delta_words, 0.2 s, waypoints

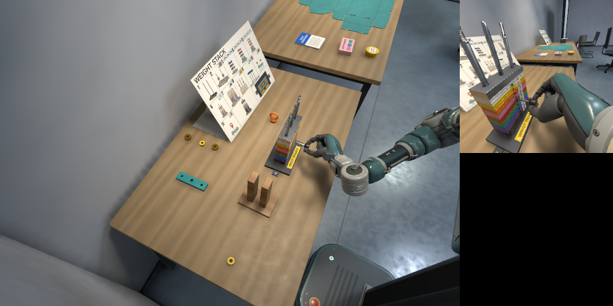R 245 761 545, -57 67 48, 43 -26 87, 7, tips 15 31 124, 16 60 125, 7 45 63, -10 43 57, -21 40 53. Base. Camera 868, -3 82 57, 100 4 0

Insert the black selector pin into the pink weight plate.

R left 5 up 1 away 3 tipaway 0 close 7t501512496i502489496m500500500r500500499l501500500
